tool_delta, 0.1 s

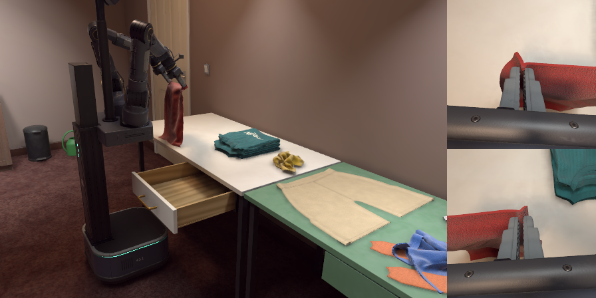R -236 333 2074, 47 82 32, 56 0 -83, 4. L -348 334 2238, 47 82 33, 56 0 -83, 4. Base. Camera 1491, 1 33 94, 100 -2 0

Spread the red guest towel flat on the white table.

R519499543500500500498 L519500543500500500498 B500500500
